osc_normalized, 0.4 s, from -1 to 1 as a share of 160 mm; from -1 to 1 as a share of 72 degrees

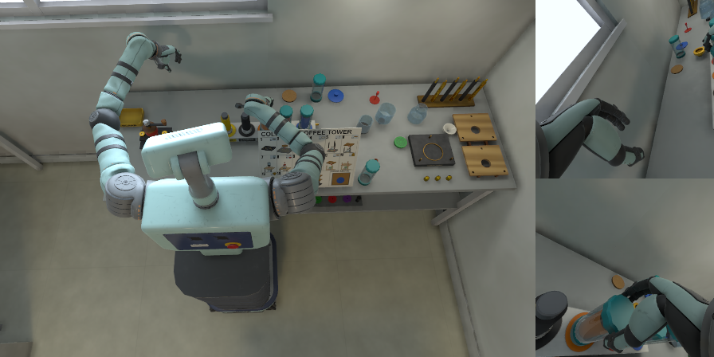R 542 -159 178, 0 0 -100, 87 -50 0, 60, tips 9 4 104, 20 76 106, 4 77 106. L 651 195 359, 0 0 -100, -83 56 0, 40, tips 13 -13 105, 18 -66 105, 4 -65 105. Base. Camera -308 -159 1419, 40 0 -92, -3 -100 -1

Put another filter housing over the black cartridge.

[-0.003, -0.025, 0.218, 0.000, 0.000, 0.000, -0.89, 0.011, -0.033, 0.001, -0.007, 0.034, 0.001, -0.006, 0.030, 0.001, 0.000, 0.000, 0.000, 0.000, 0.000, 0.000, 0.00, 0.000, 0.000, 0.000, 0.000, 0.000, 0.000, 0.000, 0.000, 0.000, 0.000, 0.000, 0.000]
